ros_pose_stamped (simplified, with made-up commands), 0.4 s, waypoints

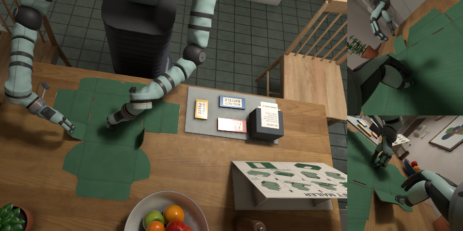R 614 -181 73, 19 35 -92, 44 81 40, 24, tips 15 22 104, 18 59 106, 3 59 106. L 555 -18 16, 1 -3 -100, -52 85 -3, 16, tips 13 -25 104, 18 -54 105, 3 -54 105. Base. Camera 849 132 977, -35 8 -93, -11 99 12
right_pose: {position: {x: 0.6137, y: -0.1813, z: 0.0735}, orientation: {x: 0.241, y: 0.949, z: 0.196, w: 0.051}}
right_gripper: {position: 0.0243}
right_thumb: {thumb_x: 0.0151, thumb_y: 0.0224, thumb_z: 0.1043}
right_index: {index_x: 0.0178, index_y: 0.0592, index_z: 0.1056}
right_middle: {middle_x: 0.0034, middle_y: 0.0593, middle_z: 0.1055}
left_pose: {position: {x: 0.5554, y: -0.0178, z: 0.0155}, orientation: {x: -0.269, y: 0.963, z: -0.015, w: 0.002}}
left_gripper: {position: 0.0158}
left_thumb: {thumb_x: 0.0128, thumb_y: -0.0254, thumb_z: 0.1044}
left_index: {index_x: 0.0178, index_y: -0.0539, index_z: 0.1050}
left_middle: {middle_x: 0.0033, middle_y: -0.0537, middle_z: 0.1050}
base: {forward: 0.0000, left: 0.0000, turn_left: 0.000}

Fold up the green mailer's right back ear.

right_pose: {position: {x: 0.6168, y: -0.1910, z: 0.0395}, orientation: {x: 0.240, y: 0.946, z: 0.210, w: 0.053}}
right_gripper: {position: 0.0399}
right_thumb: {thumb_x: 0.0127, thumb_y: 0.0133, thumb_z: 0.1047}
right_index: {index_x: 0.0178, index_y: 0.0650, index_z: 0.1056}
right_middle: {middle_x: 0.0034, middle_y: 0.0650, middle_z: 0.1055}
left_pose: {position: {x: 0.5535, y: -0.0167, z: 0.0035}, orientation: {x: -0.269, y: 0.963, z: -0.018, w: 0.002}}
left_gripper: {position: 0.0198}
left_thumb: {thumb_x: 0.0155, thumb_y: -0.0209, thumb_z: 0.1060}
left_index: {index_x: 0.0178, index_y: -0.0532, index_z: 0.1051}
left_middle: {middle_x: 0.0033, middle_y: -0.0532, middle_z: 0.1047}
base: {forward: 0.0002, left: -0.0009, turn_left: 0.000}
